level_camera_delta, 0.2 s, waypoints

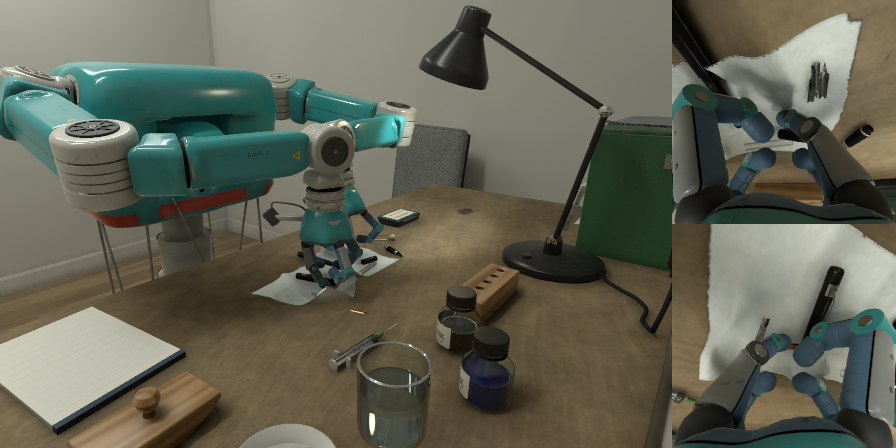R -17 300 623, 0 100 0, 83 0 55, 7, tips 0 0 123, 19 0 91, 0 20 91, -19 0 91. L 29 302 751, 18 97 -16, -4 17 98, 6, tips 0 0 123, 20 0 91, 0 -19 91, -19 0 91. Camera 315, 0 31 95, 100 1 0

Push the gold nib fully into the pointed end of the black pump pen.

R499500494500500500500t500500499i500500500m500500500r500500500 L500501500500500500503t500504502i500500500m500499500r500500500
